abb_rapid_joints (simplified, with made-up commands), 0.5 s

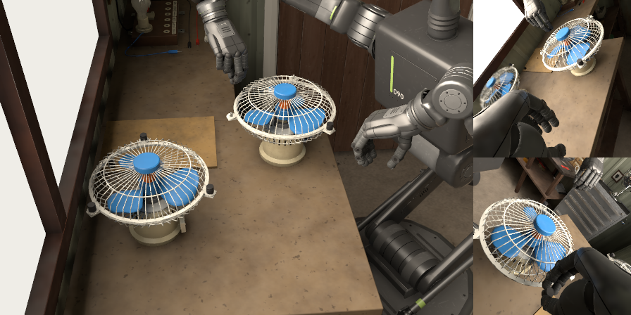R joints 127 60 -99 94 135 -83 -56, 458 -244 1002, 1 1 -100, -4 100 1, 6, tips 15 36 124, 24 57 125, 6 57 125, -10 41 57, -21 42 51. L joints 101 64 -51 120 113 -87 -1, 381 197 1033, 0 0 -100, -44 90 0, 25, tips 15 -27 125, 21 -67 125, 5 -66 126, -12 -68 121, -27 -69 109. Torso joints 171. Base. Camera 997 760 1698, -37 -67 -64, -87 48 -1
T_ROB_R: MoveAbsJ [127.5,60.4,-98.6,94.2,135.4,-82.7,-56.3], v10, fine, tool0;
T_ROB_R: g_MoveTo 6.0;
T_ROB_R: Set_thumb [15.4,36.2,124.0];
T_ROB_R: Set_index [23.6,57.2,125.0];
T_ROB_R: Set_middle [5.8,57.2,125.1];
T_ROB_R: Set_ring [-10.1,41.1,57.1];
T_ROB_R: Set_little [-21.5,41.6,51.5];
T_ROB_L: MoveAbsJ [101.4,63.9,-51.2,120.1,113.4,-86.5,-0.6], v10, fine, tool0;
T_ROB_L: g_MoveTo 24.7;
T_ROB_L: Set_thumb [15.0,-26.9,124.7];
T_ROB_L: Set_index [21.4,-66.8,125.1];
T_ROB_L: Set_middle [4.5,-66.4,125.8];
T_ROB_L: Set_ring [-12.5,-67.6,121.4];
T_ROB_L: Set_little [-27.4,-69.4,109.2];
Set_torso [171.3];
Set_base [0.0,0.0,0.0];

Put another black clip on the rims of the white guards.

T_ROB_R: MoveAbsJ [129.6,61.0,-92.0,106.3,147.9,-98.7,-71.2], v300, fine, tool0;
T_ROB_R: g_MoveTo 0.0;
T_ROB_R: Set_thumb [17.0,49.7,119.2];
T_ROB_R: Set_index [22.1,50.0,122.3];
T_ROB_R: Set_middle [6.2,50.5,121.5];
T_ROB_R: Set_ring [-10.3,42.4,55.8];
T_ROB_R: Set_little [-21.0,41.5,51.3];
T_ROB_L: MoveAbsJ [101.5,63.8,-51.2,120.0,113.4,-86.5,-0.6], v10, fine, tool0;
T_ROB_L: g_MoveTo 24.8;
T_ROB_L: Set_thumb [14.9,-27.0,124.7];
T_ROB_L: Set_index [21.4,-66.9,126.0];
T_ROB_L: Set_ring [-13.0,-67.2,121.4];
T_ROB_L: Set_little [-27.7,-69.4,109.0];
